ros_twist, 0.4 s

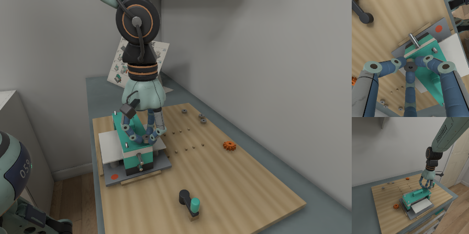R 403 -141 973, 0 0 -100, -44 90 0, 19, tips 0 -17 146, 15 9 146, -16 9 146. Base. Camera 308 -504 1237, 37 79 -49, 91 -41 3

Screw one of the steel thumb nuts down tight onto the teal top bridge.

twist: {linear: {x: -0.001, y: 0.002, z: 0.000}, angular: {x: 0.00, y: 0.00, z: -2.06}}
gripper: {position: 0.004}
thumb: {thumb_x: 0.000, thumb_y: 0.000, thumb_z: 0.000}
index: {index_x: 0.000, index_y: 0.000, index_z: 0.000}
middle: {middle_x: 0.000, middle_y: 0.000, middle_z: 0.000}
cmd_vel: {linear: {x: 0.000, y: 0.000}, angular: {z: 0.000}}
